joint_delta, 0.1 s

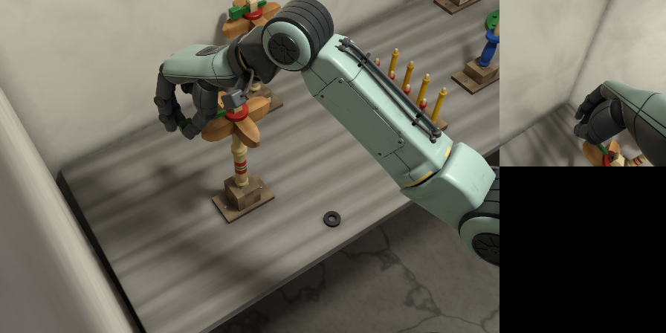R joints -21 7 115 10 -75 8, 571 263 301, 6 27 -96, 94 32 15, 9, tips 20 42 148, 30 69 150, 8 70 150, -13 49 75. Torso joints 777. Camera 52 462 925, 51 -31 -81, -56 -83 -4

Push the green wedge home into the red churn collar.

R506496502507505485497t500502499i501499499m500499500r500500500
